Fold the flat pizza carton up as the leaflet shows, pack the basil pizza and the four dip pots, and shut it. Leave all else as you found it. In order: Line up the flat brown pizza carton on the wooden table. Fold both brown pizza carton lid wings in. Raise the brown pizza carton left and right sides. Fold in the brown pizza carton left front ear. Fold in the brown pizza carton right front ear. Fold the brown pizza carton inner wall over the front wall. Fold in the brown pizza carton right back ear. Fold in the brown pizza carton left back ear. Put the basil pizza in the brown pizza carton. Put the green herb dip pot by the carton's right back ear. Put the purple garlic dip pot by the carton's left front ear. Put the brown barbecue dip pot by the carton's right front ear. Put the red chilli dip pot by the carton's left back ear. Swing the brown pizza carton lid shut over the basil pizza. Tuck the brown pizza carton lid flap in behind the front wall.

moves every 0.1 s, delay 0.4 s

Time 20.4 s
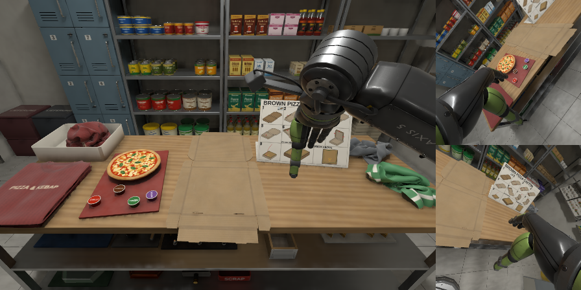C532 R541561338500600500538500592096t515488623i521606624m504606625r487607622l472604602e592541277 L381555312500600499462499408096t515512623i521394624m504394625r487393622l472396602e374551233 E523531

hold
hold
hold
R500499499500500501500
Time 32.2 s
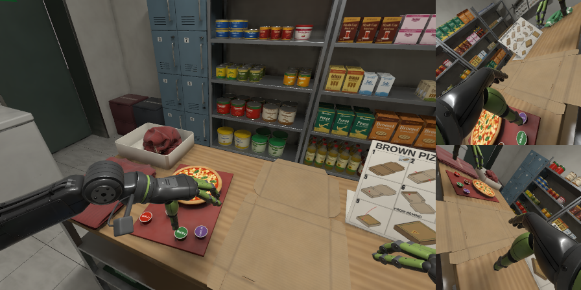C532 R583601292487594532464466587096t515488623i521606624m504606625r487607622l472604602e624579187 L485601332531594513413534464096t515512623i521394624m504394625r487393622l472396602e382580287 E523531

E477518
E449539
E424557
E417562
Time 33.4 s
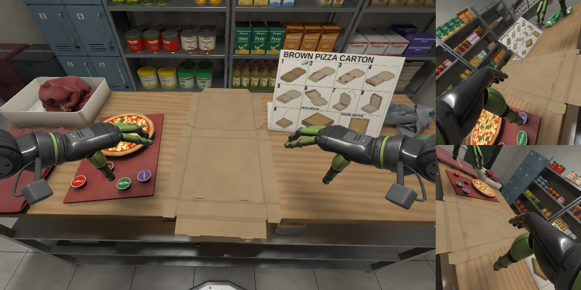C549 R552595322476594524433466566096t515488623i521606624m504606625r487607622l472604602e630573240 L446595322524594524433534434096t515512623i521394624m504394625r487393622l472396602e368573241 E500549

Lm500501500
Li498500500m500515500r500508501l500501501
Li496500500m500547485r500538496l502520507
Li495500500m501555465r502563471l505552498
Lm502543453r502554450l507563471
Li498500500m502518464r502527451l505542452
Lr501505472
Lm501501494l500500482
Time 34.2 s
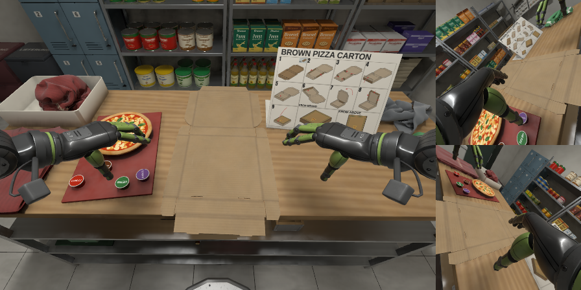C549 R552595322476594524433466566096t515488623i521606624m504606625r487607622l472604602e630573241 L446595322524594524434534433086t515512623i518395624m504427619r487418621l473407607e368573240 E500549

hold
Rm500499500 Lr500500499l501500498
Ri498500500m500485500r500492501l500498501 Lr500500499
Ri496500500m500453485r500462496l502480507
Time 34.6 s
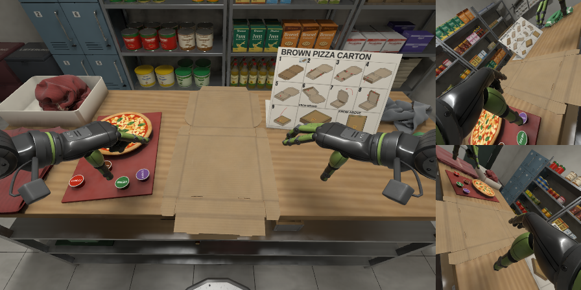C549 R552595322476594524433466566096t515488623i521606624m504606625r487607622l472604602e630573241 L446595322524594524434534433072t515512623i516395624m506456576r490460568l478461563e368573240 E500549

Ri495500500m501445465r502437471l505448498
Rm502457453r502446450l507438471
Ri498500500m502482464r502473451l505458452
Rr501495472
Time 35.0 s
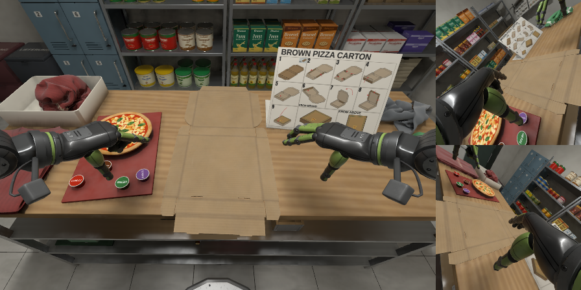C549 R552595322476594524433466566093t515488623i519606624m504587624r487594623l472599605e630573241 L446595322524594524434534433072t515512623i516394624m507456574r490460566l479461560e368573240 E500549

Rm501499494l501500484
Rl501500498
R498504504499500499500r500500499l501500498e496512507 L503504505499501501500e503511508
R494513513498499498500r500500499l500501497e489527519 L508513514498502502500e513531522
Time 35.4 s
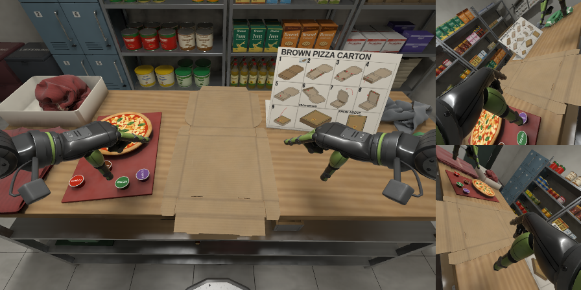C549 R552595322476594524433466566072t515488623i516605624m506544576r490540569l478538565e630573241 L446595322524594524434534433072t515512623i516394624m507456574r490460566l479461560e368573240 E500549

R491520520498497497500 L513520522498504503500e519540531
R488525525497497497500l500500499 L516525527497505503500
R486528527496497496500 L519528530496505504500
R485529528496496495500 L521530531496506505500
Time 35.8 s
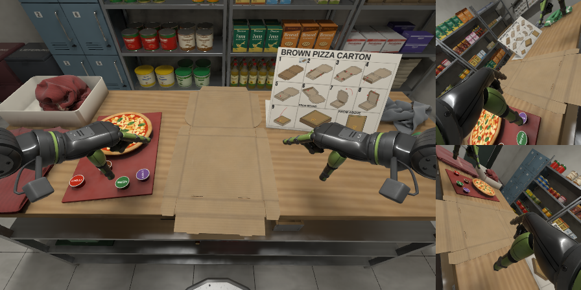C549 R551598325477595523433467566072t515488623i516606624m507544574r490540567l479539561e628578245 L447597325523595523432532434072t515512623i516394624m507456574r490460566l479461560e370579245 E500549

R486530528497496495500 L520530531497506505500
R486530528497497495500 L520530531497505505500
R486530528497497496500 L520530531497505505500
R486530528496497496500 L520530531497506505500
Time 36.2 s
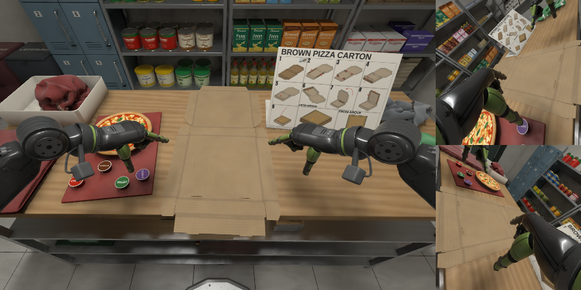C549 R545609335482597516427475564072t515488623i516606624m507544574r490540566l479539560e619591258 L455609336519597515425524438072t515512623i516394624m507456574r490460566l479461560e381593261 E500549

R486529527497497495500 L519530530497506504500
R489520519498498496500 L513521521498503503500
R495508507 L505508508
L500499499501500500500
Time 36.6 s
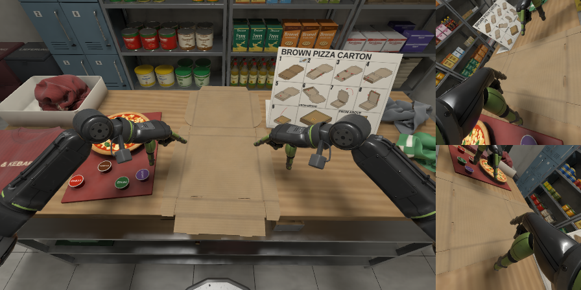C549 R539623348487599509423484561072t515488623i516606624m507544574r490540566l479539560e607598270 L463623350513599509419515444072t515512623i516394624m507456574r490460566l479461560e395599275 E500549

hold
L500498499
hold
hold
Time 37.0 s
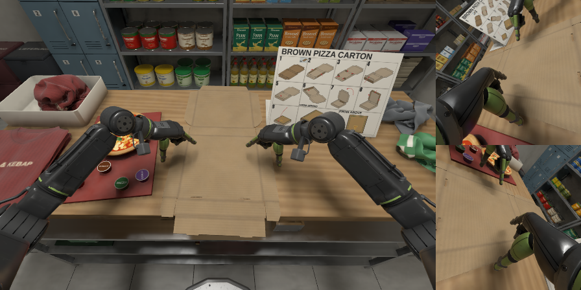C549 R537629352491599507421488560072t515488623i516606624m507544574r490540566l479539560e602600275 L466629355510599506416512446072t515512623i516394624m507456574r490460566l479461560e400600279 E500549

hold
R499498498
hold
hold
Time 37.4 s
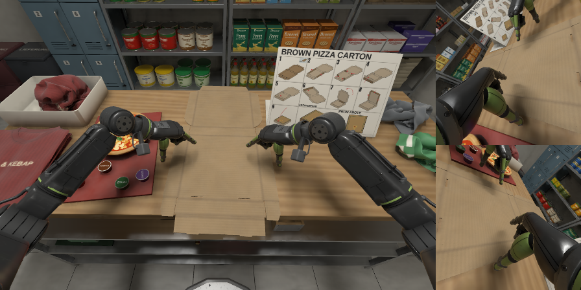C549 R537629353491599507421488560072t515488623i516606624m507544574r490540566l479539560e602600275 L466629355510599506416512446072t515512623i516394624m507456574r490460566l479461560e400600280 E500549

hold
R502507500 L500509498
R504514500 L500517497
R503517499 L500519497
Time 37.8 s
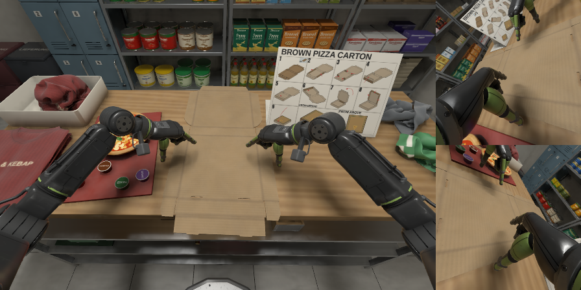C549 R537628352491599507421488560072t515488623i516606624m507544574r490540566l479539560e602600275 L466629355510599507416512446072t515512623i516394624m507456574r490460566l479461560e400600280 E500549

R501514498 L500515498
R500513499 L500513498
R500512499 L500512499
R500507499 L500507499
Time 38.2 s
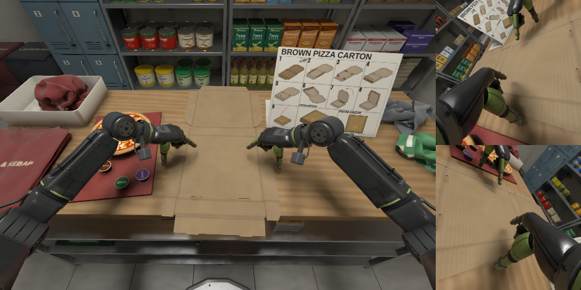C549 R538633353490599507421488560072t515488623i516606624m507544574r490540566l479539560e602601274 L466634355510599506416512446072t515512623i516394624m507456574r490460566l479461560e401602278 E500549

hold
R500499499
hold
hold
